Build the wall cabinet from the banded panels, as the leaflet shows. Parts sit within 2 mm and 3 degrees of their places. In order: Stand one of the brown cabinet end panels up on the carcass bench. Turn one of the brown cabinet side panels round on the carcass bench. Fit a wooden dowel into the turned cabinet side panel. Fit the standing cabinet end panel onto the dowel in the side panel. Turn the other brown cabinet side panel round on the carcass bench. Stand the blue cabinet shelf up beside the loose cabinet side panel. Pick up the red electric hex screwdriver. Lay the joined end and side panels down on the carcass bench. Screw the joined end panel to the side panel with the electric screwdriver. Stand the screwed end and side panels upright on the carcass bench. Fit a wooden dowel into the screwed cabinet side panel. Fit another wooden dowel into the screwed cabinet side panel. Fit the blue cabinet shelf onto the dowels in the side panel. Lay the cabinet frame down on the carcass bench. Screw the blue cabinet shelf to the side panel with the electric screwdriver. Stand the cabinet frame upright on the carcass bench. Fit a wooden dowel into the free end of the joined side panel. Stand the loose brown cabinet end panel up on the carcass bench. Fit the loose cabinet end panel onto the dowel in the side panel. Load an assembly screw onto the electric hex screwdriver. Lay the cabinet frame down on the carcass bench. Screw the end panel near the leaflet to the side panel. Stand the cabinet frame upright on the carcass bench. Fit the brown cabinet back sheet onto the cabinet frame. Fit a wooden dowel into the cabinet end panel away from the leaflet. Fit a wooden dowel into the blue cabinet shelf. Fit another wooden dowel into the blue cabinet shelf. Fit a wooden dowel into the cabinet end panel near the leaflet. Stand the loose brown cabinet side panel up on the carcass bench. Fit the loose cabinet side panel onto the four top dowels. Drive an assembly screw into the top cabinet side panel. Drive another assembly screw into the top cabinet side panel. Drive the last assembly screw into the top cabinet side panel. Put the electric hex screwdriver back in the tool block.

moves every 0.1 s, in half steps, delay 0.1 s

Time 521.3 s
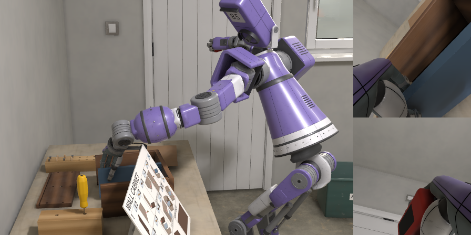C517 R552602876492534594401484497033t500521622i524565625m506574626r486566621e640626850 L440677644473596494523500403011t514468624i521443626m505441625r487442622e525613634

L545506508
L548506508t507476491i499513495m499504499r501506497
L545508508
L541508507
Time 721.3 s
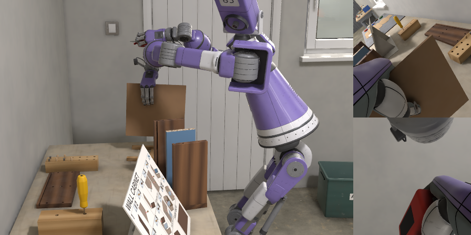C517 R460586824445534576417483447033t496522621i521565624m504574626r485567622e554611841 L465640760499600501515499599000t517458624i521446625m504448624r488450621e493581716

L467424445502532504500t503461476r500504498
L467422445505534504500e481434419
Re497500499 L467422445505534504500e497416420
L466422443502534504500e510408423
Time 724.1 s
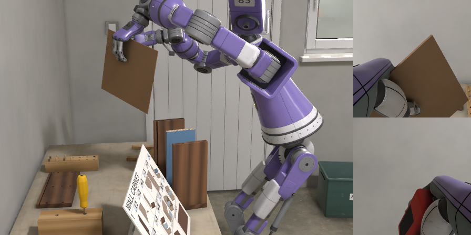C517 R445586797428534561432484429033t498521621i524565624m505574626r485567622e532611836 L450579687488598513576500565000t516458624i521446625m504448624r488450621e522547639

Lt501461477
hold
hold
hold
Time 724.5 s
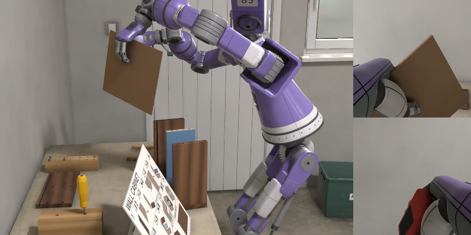C517 R444586794427534559434484427033t498521621i524565624m505574626r485567622e530611835 L451579684488598513574500567000t516458624i521446625m504448624r488450621e525547638

hold
L502498500
hold
hold
L520502489497510497500
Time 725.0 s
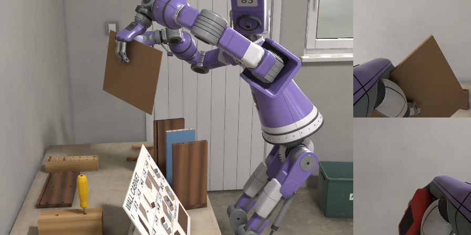C517 R444586794427534559434484427033t498521621i524565624m505574626r485567622e530611835 L451579684488598513574500567000t516458624i521446625m504448624r488450621e525546638

L539508474495520495500
L555510462492528494500
L566512458492532492500
L570514457489534490500
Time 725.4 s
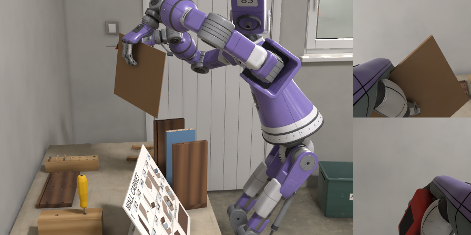C517 R444586794426534558434483427033t498521621i524565624m505574626r485567622e530611835 L461581678494599510585500553000t516458624i521446625m504448624r488450621e530549630

L568514457489536490500e556520442
L568514457489536490500e557524446
L566516458491534490500e555528452
L563526461491532490500e555534454
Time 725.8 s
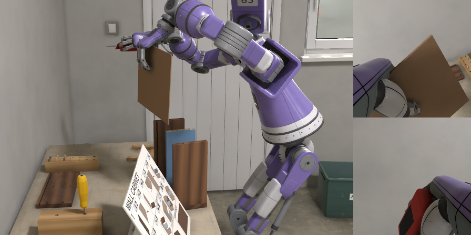C517 R444587794427534558434484427033t498521621i524565624m505574626r485567622e530611835 L476585668502600503596498529000t516458624i521446625m504448624r488450621e543554617

L554532467492526492500e549532462
L532538480495516495500
L511536493
L502524500
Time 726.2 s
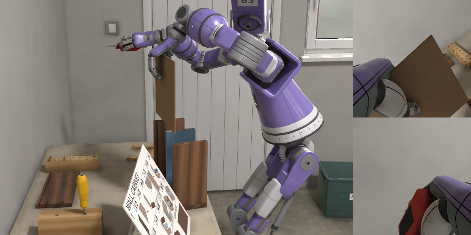C517 R444586794426534558434483427033t498521621i524565624m505574626r485567622e530611835 L486592662506600498599494513000t516458624i521446625m504448624r488450621e553561609

L500506500500500498500
L500500500
hold
hold
L498508500505500503500
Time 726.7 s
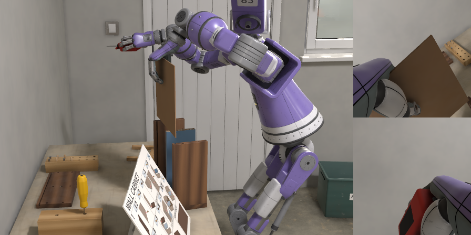C517 R444586794427534559434484427033t498521621i524565624m505574626r485567622e530611835 L486594662507600498599493513000t516458624i521446625m504448624r488450621e553562608

L498514500507498504500
L502510500
hold
hold
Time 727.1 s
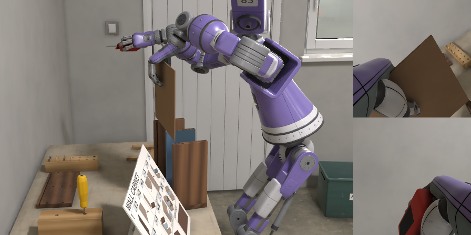C517 R444586794427534559434484427033t498521621i524565624m505574626r485567622e530611835 L486596662505600501599495514000t516458624i521446625m504448624r488450621e554564607

Rt512548479
L500500500
L500504500500502500500
L500508500
L500508498
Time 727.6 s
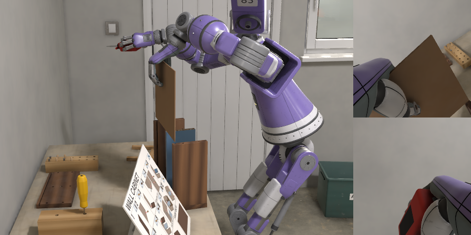C517 R444586794427534559434484427033t497521621i524565624m505574626r485567622e530611835 L486597662505600501599495513000t516458624i521446625m504448624r488450621e554564607

L500506498
L501504498
L501502498
L501500498
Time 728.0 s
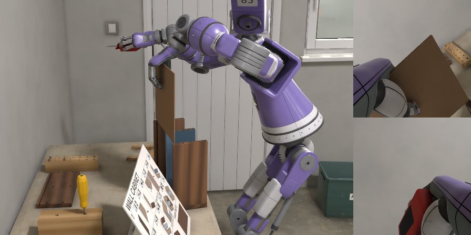C517 R444586794427534559434484427033t497521621i524565624m505574626r485567622e530611835 L486599662505600501599495513000t516458624i521446625m504448624r488450621e554565607

L501500498
Lt500462477
Rr502494498
hold
Rr502493498 L501498498
hold
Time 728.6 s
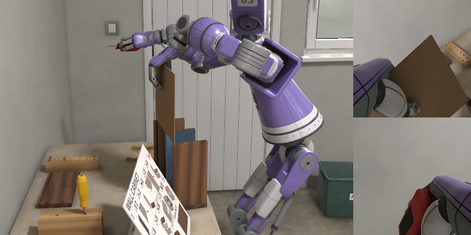C517 R444586794427534559434484427033t497522621i524565624m505574626r485567622e530611835 L486599662505600501599495513000t515459624i521446625m504448624r488450621e555566606

hold
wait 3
L501500498
hold
hold
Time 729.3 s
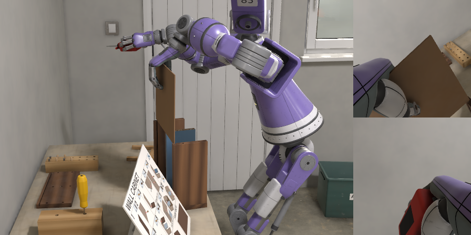C517 R444586794427534559434484427033t497521621i524565624m505574626r485567622e530611835 L486599661505600501599495513000t515459624i521446625m504448624r488450621e555566606

hold
L499502504498500499500
L498504509496498499500
L499498506
L500492502498500500500
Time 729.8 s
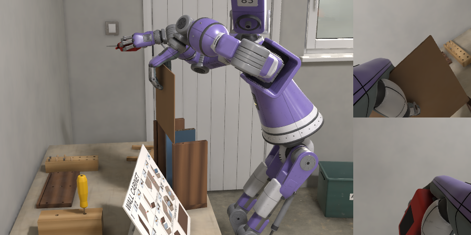C517 R444586794427534559434484427033t497521621i524565624m505574626r485567622e530611835 L486599662505600500599495514000t515459624i521446625m504448624r488450621e554565607

L501494498
L501498498500502500500
L501500498
L501500498500498500500
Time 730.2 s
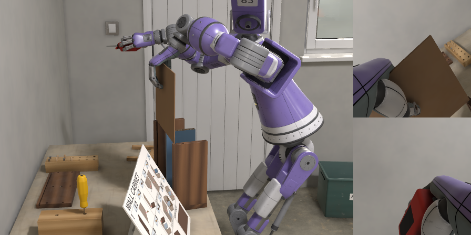C517 R444586794427534559434483427033t497521621i524565624m505574626r485567622e530611835 L486599662505600499599495513000t515459624i521446625m504448624r488450621e554565607

hold
hold
L502498500
L501498498
hold
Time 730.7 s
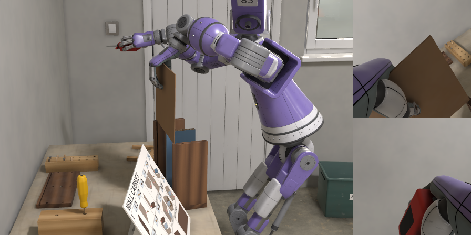C517 R444586794427534559434484427033t497521621i524565624m505574626r485567622e530611835 L486599662505600500599495514000t515459624i521446625m504448624r488450621e554565607

hold
L500500498
hold
L501500498
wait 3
L501500504498500499500
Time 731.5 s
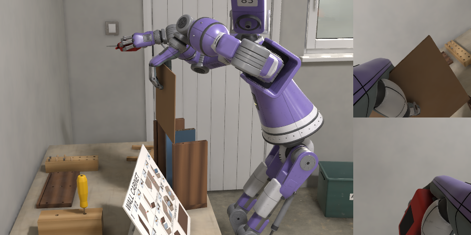C517 R444586794427534559434484427033t497521621i524565624m505574626r485567622e530611835 L486599661505600500599495514000t515459624i521446625m504448624r488450621e555566607

L500502508496500499500
L499498506
L500494500
L500496498500502500500
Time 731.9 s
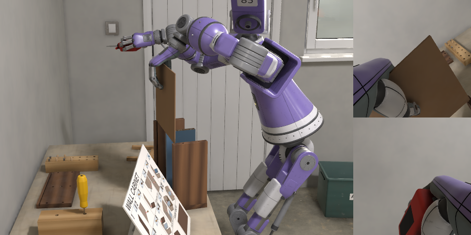C517 R444586794427534559434484427033t497521621i524565624m505574626r485567622e530611835 L486599662506600498599495514000t515459624i521446625m504448624r488450621e553565607

L501498496
hold
L502500500500498500500
L504500499
